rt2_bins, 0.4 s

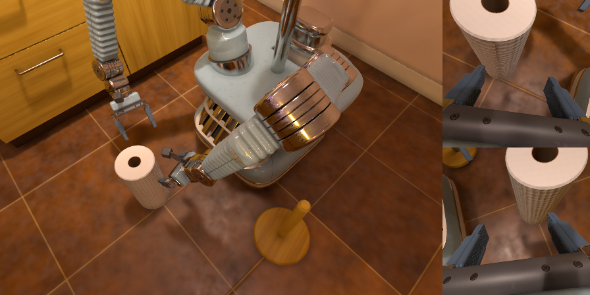R 460 -179 271, 12 64 -76, 98 -18 0, 94. L 465 16 259, 18 -64 -75, -96 -28 0, 94. Camera 601 405 1018, -35 -39 -85, -74 67 0

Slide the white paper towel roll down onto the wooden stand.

0 169 135 121 131 129 125 0 159 121 125 128 128 138 0
